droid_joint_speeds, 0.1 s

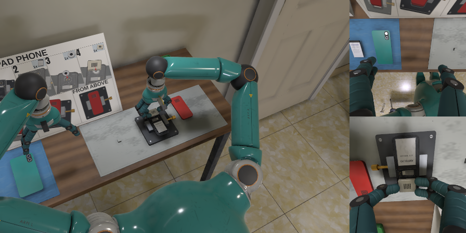R joints 147 61 -81 103 116 -96 -18, 478 -83 46, 0 0 -100, -5 100 0, 27, tips 0 -24 130, 12 21 131, -12 21 131. L joints 166 90 -87 105 -54 115 -34, 417 278 158, 0 0 -100, 0 -100 0, 126, tips 0 75 145, 12 -74 147, -12 -74 147. Torso joints 240. Base. Camera -165 240 1001, 50 -33 -80, -42 -90 10

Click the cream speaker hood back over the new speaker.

[-0.06, -0.01, -0.01, 0.05, -0.05, 0.06, -0.01, 0.90, 0.000, 0.000, 0.000, 0.000, 0.000, 0.000, 0.000, 0.000, 0.000, 0.00, 0.00, 0.00, 0.00, 0.00, 0.00, 0.00, 0.00, 0.000, 0.000, 0.000, 0.000, 0.000, 0.000, 0.000, 0.000, 0.000, 0.000, 0.000, 0.000, 0.00]
